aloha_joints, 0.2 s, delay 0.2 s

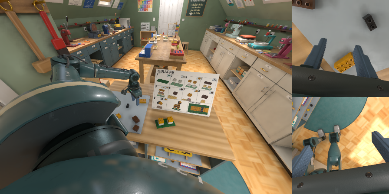R joints -24 133 30 118 -55 72 -137, 379 -263 316, 0 0 -100, 0 -100 0, 110. L joints 91 89 -113 100 86 -69 7, 348 503 86, 0 0 -100, 8 100 0, 50. Torso joints 459. Base. Head 50 41. Camera 83 65 574, 48 58 -66, 77 -64 0
[1.586, 1.560, -1.969, 1.744, 1.505, -1.196, 0.115, 0.46, -0.425, 2.327, 0.527, 2.059, -0.964, 1.252, -2.394, 1.00, 0.459, 0.000, 0.000, 0.000, 0.881, 0.720]

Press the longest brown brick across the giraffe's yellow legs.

[1.547, 1.680, -1.932, 1.551, 1.584, -1.184, -0.047, 0.46, -0.425, 2.328, 0.527, 2.058, -0.964, 1.252, -2.393, 1.00, 0.459, 0.000, 0.000, 0.000, 0.878, 0.721]
